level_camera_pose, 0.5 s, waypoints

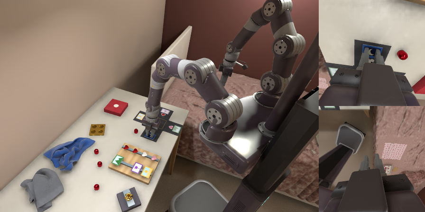R 437 640 1037, 0 100 0, 19 0 98, 20. L 25 900 825, 0 100 0, -92 0 38, 20. Base. Camera 1676, 6 63 77, 100 -9 0
R609660509500600500519500598020 L506725456500600500408500538020 B500500500

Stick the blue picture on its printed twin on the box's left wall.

L505713451500600499414500551020
